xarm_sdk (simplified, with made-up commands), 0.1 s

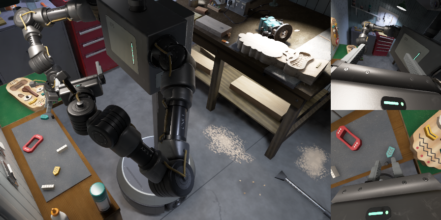R 456 -292 87, 44 -6 -90, -14 -99 0, 30. L 359 131 549, -35 -94 -7, -93 34 12, 110. Base. Camera 534 790 1056, -42 -53 -74, -79 61 0
right.set_servo_cartesian([455.6, -292.4, 87.3, 179.8, -26.1, -8.0])
right.set_gripper_position(232)
left.set_servo_cartesian([359.4, 130.7, 548.8, 119.3, -81.9, -49.4])
left.set_gripper_position(850)
base.move(0.0, 0.0, 0.0)

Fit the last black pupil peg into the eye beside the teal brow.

right.set_servo_cartesian([455.2, -290.8, 81.3, 179.8, -26.1, -7.4])
left.set_servo_cartesian([359.3, 131.0, 548.7, 119.2, -81.9, -49.3])
